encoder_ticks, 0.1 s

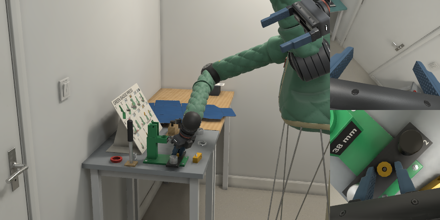R joints 65 28 -101 114 -142 95 126, 628 -33 41, 37 -27 -89, -57 -82 1, 35. L joints 154 9 72 128 90 96 -104, 219 763 703, 88 24 -40, 41 -82 41, 110. Torso joints 806. Base. Camera 235 1937 842, 21 -94 -28, -98 -22 -1
2792,2370,896,3342,435,3134,3483,35,3805,2151,2864,3505,3074,3137,867,110,806,0,0,2048

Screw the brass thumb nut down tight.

2851,2424,816,3393,375,2934,3207,36,3805,2151,2865,3505,3074,3137,868,110,806,0,0,2048
